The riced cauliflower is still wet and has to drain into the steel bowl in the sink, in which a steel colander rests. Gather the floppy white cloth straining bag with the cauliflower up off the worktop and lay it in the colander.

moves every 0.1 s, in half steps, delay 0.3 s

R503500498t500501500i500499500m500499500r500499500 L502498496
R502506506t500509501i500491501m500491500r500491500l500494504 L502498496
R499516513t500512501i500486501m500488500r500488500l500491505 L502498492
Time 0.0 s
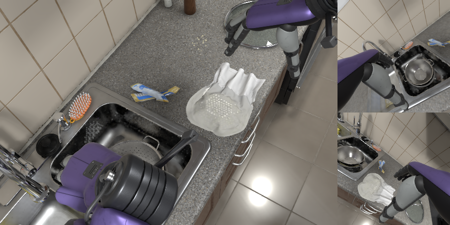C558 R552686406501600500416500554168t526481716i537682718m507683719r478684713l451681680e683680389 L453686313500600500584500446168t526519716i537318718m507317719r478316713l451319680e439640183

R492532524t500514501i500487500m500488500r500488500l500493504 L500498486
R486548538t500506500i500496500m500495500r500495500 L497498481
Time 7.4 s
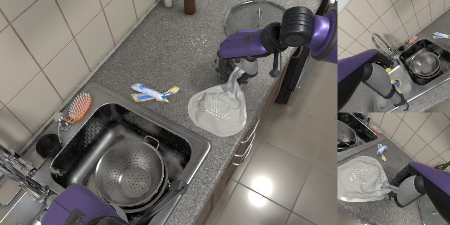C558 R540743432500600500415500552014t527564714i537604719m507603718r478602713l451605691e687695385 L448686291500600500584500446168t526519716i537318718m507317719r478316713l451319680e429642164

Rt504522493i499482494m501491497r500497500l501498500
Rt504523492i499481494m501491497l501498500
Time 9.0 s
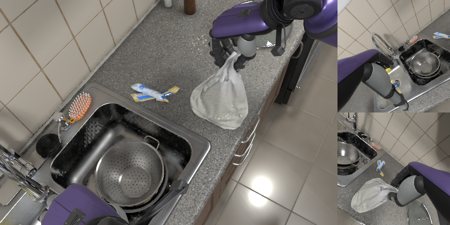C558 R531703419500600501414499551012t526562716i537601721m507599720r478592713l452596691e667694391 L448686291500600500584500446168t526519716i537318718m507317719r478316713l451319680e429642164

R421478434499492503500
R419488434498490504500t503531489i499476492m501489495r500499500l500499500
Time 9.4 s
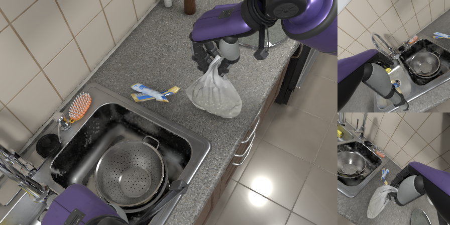C558 R516694406501600501412500547011t527562717i537601721m507598720r478590713l452594691e644694394 L448686291500600500584500446168t526519716i537318718m507317719r478316713l451319680e429642164

R420496435499490503500t500532489r500499500l500499500
R420498435501490504500i497475491m500489496
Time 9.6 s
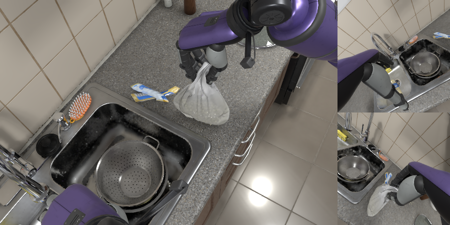C558 R504693397501600500410501544011t530562717i538601722m507597720r478590713l451593691e629694393 L448686291500600500584500446168t526519716i537318718m507317719r478316713l451319680e429642164

R420498435499492506500
R420498435499492506500t500532489r500499500l501499500
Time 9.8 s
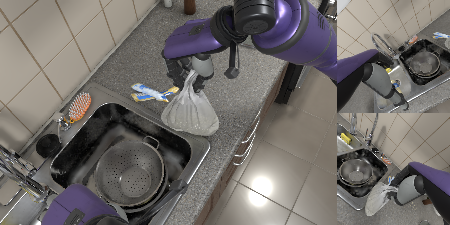C558 R497693392502600500409502542010t530562717i538601722m507596719r478590713l451593691e623694392 L448686291500600500584500446168t526519716i537318718m507317719r478316713l451319680e429642164

R418498436499492506500t500533488m501489495
R418498436499492506500i498474490
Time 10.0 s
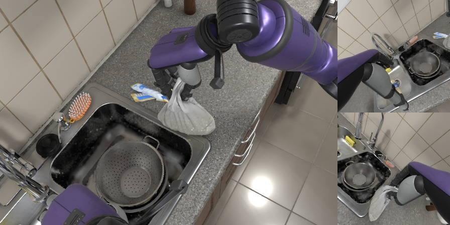C558 R486694383502600500408502538010t530562717i538601722m506595720r478589713l451592691e609694389 L448686291500600500584500446168t526519716i537318718m507317719r478316713l451319680e429642164

R418498436502492506500i498474491
R420498435502492506500e426498467
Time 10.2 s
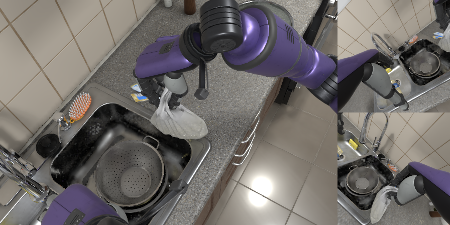C558 R479694378502600500407502536009t530562717i537601722m506594719r478589713l452592691e605694388 L448686291500600500584500446168t526519716i537318718m507317719r478316713l451319680e429642164

R424502438500494507500
R430510443500494507500t499533488 L503496498
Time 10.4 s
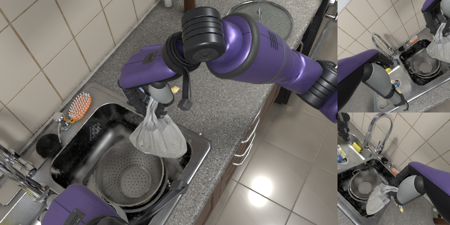C558 R470694372503600500406503533009t530562717i538601722m506594719r478588713l452592691e595693385 L448686291500600500584500446168t526519716i537318718m507317719r478316713l451319680e429642164

R441524453500494507500i497473490
R452534462500494507500
